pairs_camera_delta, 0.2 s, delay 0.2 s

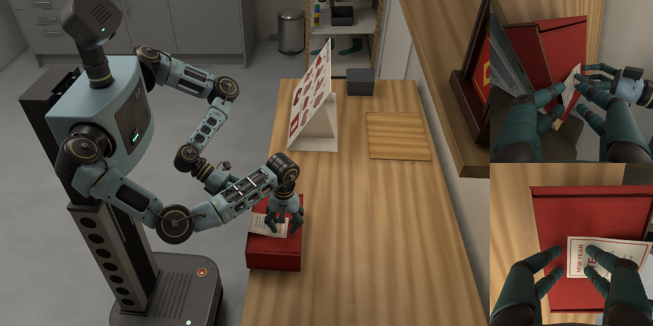R 117 180 1209, 9 74 66, -99 -2 16, 33, tips 19 -21 131, 19 28 132, -19 27 132, -19 -20 131. L 0 119 1241, 80 60 -2, 41 -57 -71, 17, tips 19 16 131, 19 -17 131, -19 -18 130, -19 16 131. Base. Camera 1033, -8 -75 -66

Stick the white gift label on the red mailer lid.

R: position x=+3 y=+6 z=+4 rotation rx=-0.2 ry=+0.5 rz=-0.6 grip=-15 thumb thumb_x=+0 thumb_y=+1 thumb_z=+0 index index_x=+0 index_y=-15 index_z=-2 middle middle_x=+0 middle_y=-13 middle_z=-2 ring ring_x=+0 ring_y=+0 ring_z=+0 | L: position x=+38 y=-76 z=+61 rotation rx=+1.6 ry=-1.5 rz=-5.6 grip=+1 thumb thumb_x=+0 thumb_y=+0 thumb_z=+0 index index_x=+0 index_y=+0 index_z=+0 middle middle_x=+0 middle_y=+1 middle_z=+0 ring ring_x=+0 ring_y=+0 ring_z=+0
